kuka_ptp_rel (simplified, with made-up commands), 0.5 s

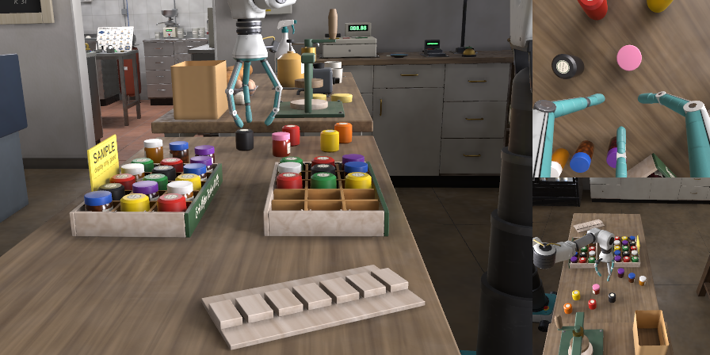R joints 80 40 -94 97 81 -81 -55, 602 -185 99, 0 0 -100, -39 92 1, 61, tips 0 -37 200, 32 18 199, -32 19 200. Torso joints 462. Base. Camera 332 1199 351, 16 -95 -27, -99 -16 -3

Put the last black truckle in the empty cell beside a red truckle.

PTP_REL {A1 -0.41, A2 2.41, A3 0.25, A4 -10.36, A5 1.49, A6 1.97, A7 2.48}
GRIP(61.5)
SET_torso({t1 -1.9})
